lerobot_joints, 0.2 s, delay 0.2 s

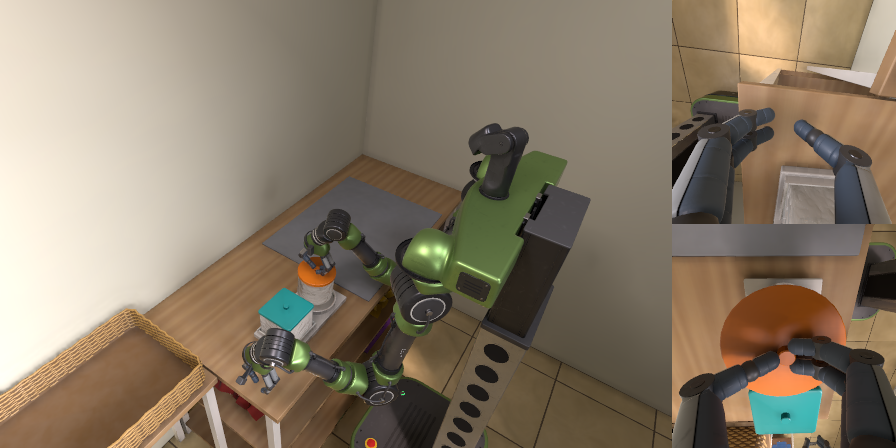R joints -40 26 115 -22 -106 -158, 489 68 968, -2 0 -100, -100 -9 2, 8, tips 0 -13 128, 12 13 131, -12 12 131. L joints 43 3 130 26 -101 151, 395 452 883, 0 0 -100, 100 2 0, 21, tips 0 20 145, 12 -18 146, -12 -18 146. Torso joints 529. Base. Camera -120 918 2009, 42 -66 -63, -82 -57 5
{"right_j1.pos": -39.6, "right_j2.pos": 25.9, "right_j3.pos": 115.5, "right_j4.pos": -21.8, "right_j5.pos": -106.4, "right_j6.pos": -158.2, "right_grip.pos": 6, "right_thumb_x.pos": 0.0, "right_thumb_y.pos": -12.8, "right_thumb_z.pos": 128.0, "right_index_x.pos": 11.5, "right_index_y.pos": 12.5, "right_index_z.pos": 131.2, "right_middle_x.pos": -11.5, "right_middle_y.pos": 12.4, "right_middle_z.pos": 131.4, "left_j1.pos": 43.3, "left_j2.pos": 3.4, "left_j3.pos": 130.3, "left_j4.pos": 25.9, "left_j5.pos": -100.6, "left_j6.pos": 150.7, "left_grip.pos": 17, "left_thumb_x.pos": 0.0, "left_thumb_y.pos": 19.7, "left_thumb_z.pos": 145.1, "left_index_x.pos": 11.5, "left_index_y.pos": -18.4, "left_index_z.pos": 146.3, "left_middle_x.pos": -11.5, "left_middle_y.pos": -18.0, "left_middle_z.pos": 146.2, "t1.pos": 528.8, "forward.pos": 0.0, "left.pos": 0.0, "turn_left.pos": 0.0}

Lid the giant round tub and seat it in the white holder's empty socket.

{"right_j1.pos": -38.8, "right_j2.pos": 24.9, "right_j3.pos": 113.6, "right_j4.pos": -20.2, "right_j5.pos": -105.7, "right_j6.pos": -157.5, "right_grip.pos": 0, "right_thumb_x.pos": 0.0, "right_thumb_y.pos": -7.0, "right_thumb_z.pos": 125.0, "right_index_x.pos": 11.5, "right_index_y.pos": 5.5, "right_index_z.pos": 126.3, "right_middle_x.pos": -11.5, "right_middle_y.pos": 5.4, "right_middle_z.pos": 126.5, "left_j1.pos": 43.3, "left_j2.pos": 3.4, "left_j3.pos": 130.3, "left_j4.pos": 25.9, "left_j5.pos": -100.6, "left_j6.pos": 150.7, "left_grip.pos": 17, "left_thumb_x.pos": 0.0, "left_thumb_y.pos": 19.8, "left_thumb_z.pos": 145.1, "left_index_x.pos": 11.5, "left_index_y.pos": -18.5, "left_index_z.pos": 146.3, "left_middle_x.pos": -11.5, "left_middle_y.pos": -18.8, "left_middle_z.pos": 146.2, "t1.pos": 528.9, "forward.pos": 0.0, "left.pos": 0.0, "turn_left.pos": 0.0}
